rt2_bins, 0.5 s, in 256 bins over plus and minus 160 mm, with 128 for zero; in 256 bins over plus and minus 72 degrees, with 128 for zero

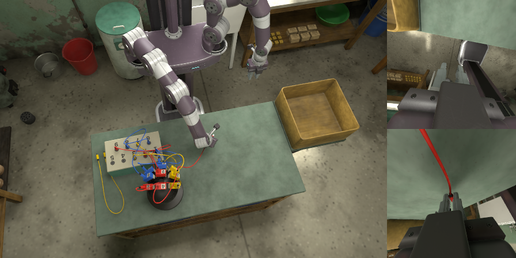R 433 104 45, -35 35 -87, -70 -71 0, 11. L 212 370 250, 0 -1 -100, -1 -100 1, 26. Base. Camera 969 -120 1446, -40 9 -91, 21 98 1

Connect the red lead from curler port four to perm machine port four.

0 128 116 213 110 89 154 254 128 128 128 128 128 128 184 128 128 128
